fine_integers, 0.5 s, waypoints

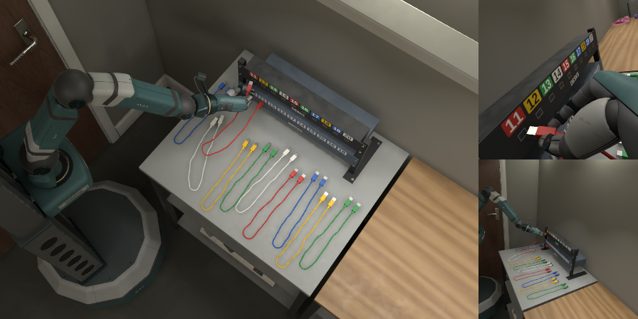R 687 -235 1008, 84 25 -49, 30 -95 3, 3, tips 16 33 124, 16 57 126, 7 45 62. Base. Camera 111 -866 2480, 25 29 -92, 75 -67 -1
68726,-23495,100754,-25691,-4264,-15192,320,1616,3287,12424,1576,5743,12607,686,4470,6231,0,0,0

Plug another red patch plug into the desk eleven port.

68820,-23467,100795,-26313,-4723,-13833,0,1621,4160,12192,1688,4908,12356,675,4420,6297,0,0,4
